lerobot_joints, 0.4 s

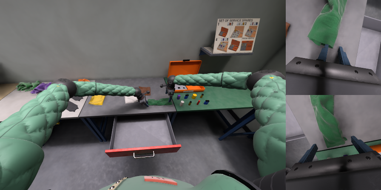R joints 83 48 -109 91 84 -65 -43, 808 -327 881, 0 1 -100, 100 -2 0, 110. L joints 77 20 -111 84 97 -36 -35, 778 -112 820, -1 -50 -86, -100 2 0, 32. Torso joints 820. Base. Head -5 44. Camera 149 -11 1582, 71 -6 -70, -9 -100 0
{"right_j1.pos": 82.9, "right_j2.pos": 48.1, "right_j3.pos": -109.3, "right_j4.pos": 91.5, "right_j5.pos": 83.9, "right_j6.pos": -65.1, "right_j7.pos": -43.3, "right_grip.pos": 100, "left_j1.pos": 76.9, "left_j2.pos": 20.0, "left_j3.pos": -111.4, "left_j4.pos": 83.8, "left_j5.pos": 97.4, "left_j6.pos": -36.2, "left_j7.pos": -34.5, "left_grip.pos": 29, "t1.pos": 819.7, "forward.pos": 0.0, "left.pos": 0.0, "turn_left.pos": 0.0, "pan.pos": -5.0, "tilt.pos": 43.9}

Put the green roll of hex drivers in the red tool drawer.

{"right_j1.pos": 81.9, "right_j2.pos": 48.7, "right_j3.pos": -109.3, "right_j4.pos": 90.3, "right_j5.pos": 83.7, "right_j6.pos": -64.5, "right_j7.pos": -45.6, "right_grip.pos": 100, "left_j1.pos": 76.9, "left_j2.pos": 19.4, "left_j3.pos": -111.2, "left_j4.pos": 83.3, "left_j5.pos": 97.4, "left_j6.pos": -36.4, "left_j7.pos": -34.3, "left_grip.pos": 29, "t1.pos": 819.7, "forward.pos": 0.0, "left.pos": 0.0, "turn_left.pos": 0.0, "pan.pos": -5.1, "tilt.pos": 44.0}
